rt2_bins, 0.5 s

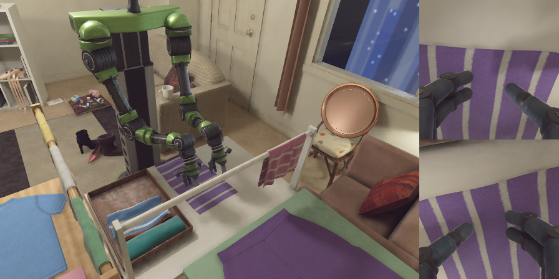R 650 -67 61, -1 0 -100, -100 6 1, 38, tips 0 -28 146, 12 27 147, -12 27 147. L 649 94 61, -1 0 -100, 100 3 -1, 38, tips 0 28 146, 12 -27 147, -12 -27 147. Base. Camera 1386 -563 1004, -63 50 -59, 60 80 5

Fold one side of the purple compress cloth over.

0 188 130 128 128 128 128 176 128 127 128 128 128 128 128 128 128 188 131 128 128 128 128 176 128 129 128 128 128 128 128 128 128 128 128 128
